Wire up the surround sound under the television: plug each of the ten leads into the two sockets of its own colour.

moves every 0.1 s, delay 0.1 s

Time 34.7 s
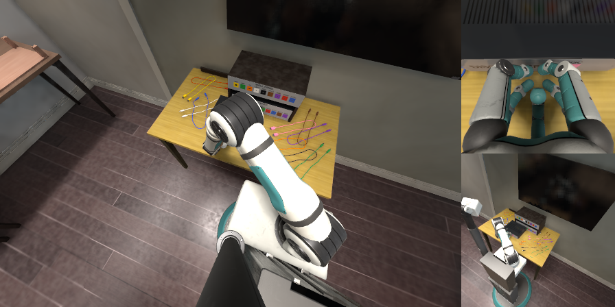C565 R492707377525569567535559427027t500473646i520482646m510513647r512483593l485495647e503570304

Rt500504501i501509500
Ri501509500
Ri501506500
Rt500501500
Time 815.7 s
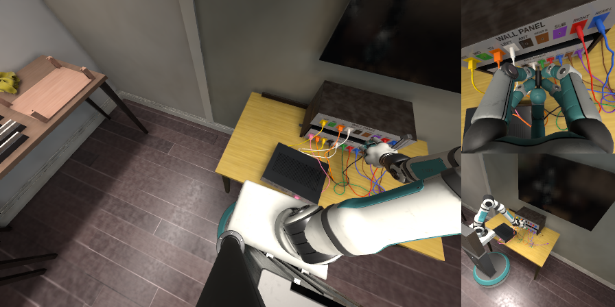C565 R659661337526569567515566426021t500478647i521493647m508508644r512483593l491494643e590535266

R504512533495488488500
R504515526497492492500
R504514518499496496500
R503508508
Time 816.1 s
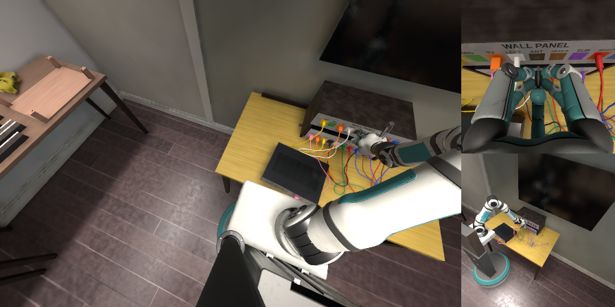C565 R661668349526570567533559426021t500478647i521493647m508508644r512483593l491494643e596541274

R501501501500500499500
hold
hold
hold
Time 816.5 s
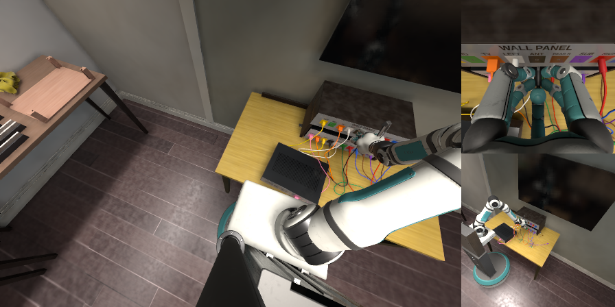C565 R661668349527569567533558426021t500478647i521493647m508508644r512483593l491494643e596541275

hold
hold
R499499499
hold
R499499498
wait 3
R501501506496499502500
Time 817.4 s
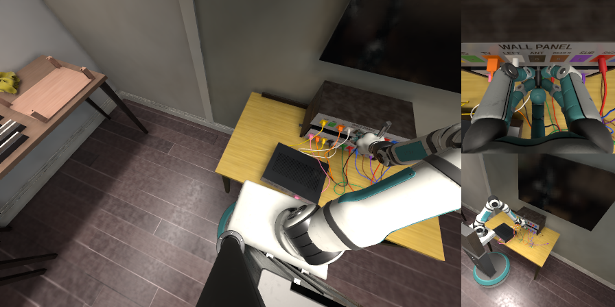C565 R661668349527569567533558426021t500478647i521493647m508508644r512483593l491494643e596541275

R502503511492499503500
R503502510494500502500
R502500506
R501499504
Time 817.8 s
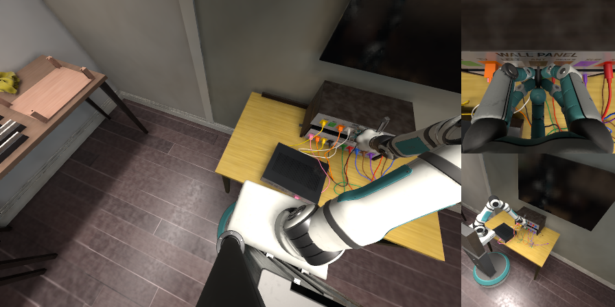C565 R662670353524575561532553422021t500478647i521493647m508508644r512483593l491494643e596543277

R502498504
hold
hold
hold
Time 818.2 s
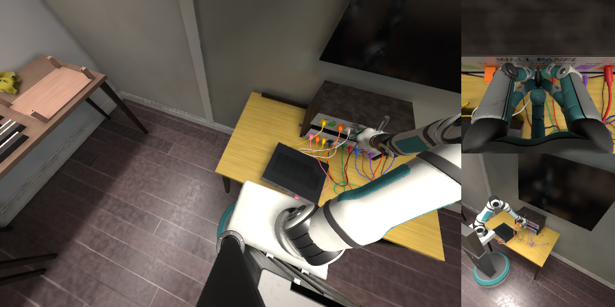C565 R663670354524575561532553422021t500478647i521493647m508509644r512483593l490495643e597543278

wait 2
R501499502
R501499503
R501499503
hold
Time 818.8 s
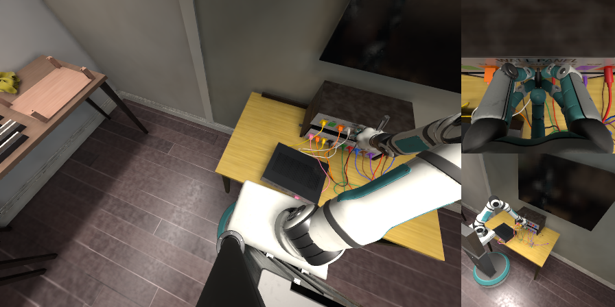C565 R663670355524575561532553422021t500478647i521493647m507510644r512483593l489496643e597543278

hold
hold
hold
R499499498
R498499494
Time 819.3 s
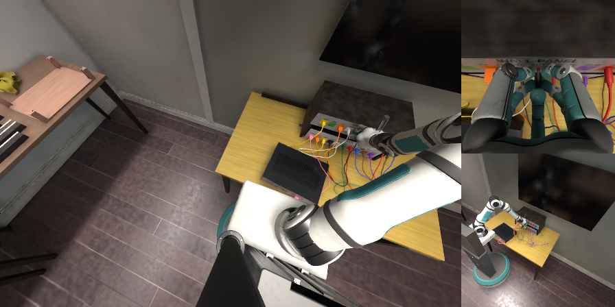C565 R663670355524575561532553422021t500478647i521493647m507510644r512483593l490496643e597543278

R497499492
R496499491
hold
R499499497
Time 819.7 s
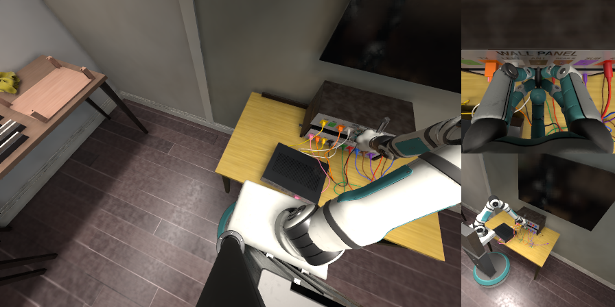C565 R662669352524575561532554422021t500478647i521493647m508509644r512483593l490495643e596542277

hold
hold
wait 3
R500501501502499499500
R501503503504499498500
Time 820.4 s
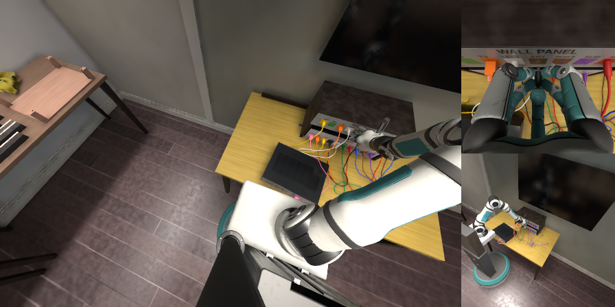C565 R662670352524574562533554423021t500478647i521493647m508509644r512483593l490495643e597542277

R501502503
R501500504502500500500
R501499505501500500500
R502499504
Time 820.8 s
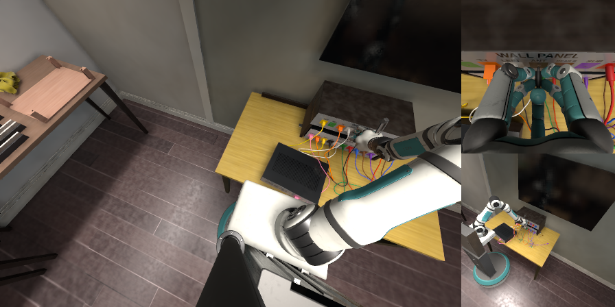C565 R663671354525572565534556424021t500478647i521493647m508509644r512483593l490495643e598544278

R501499502
hold
hold
hold
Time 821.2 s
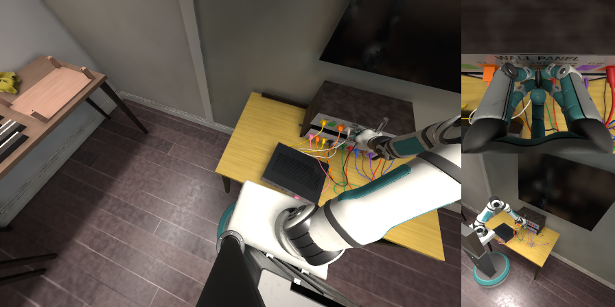C565 R663671355525572565534556424021t500478647i521493647m508509644r512483593l490495643e598544278

hold
R501498502
R502497504
hold
hold
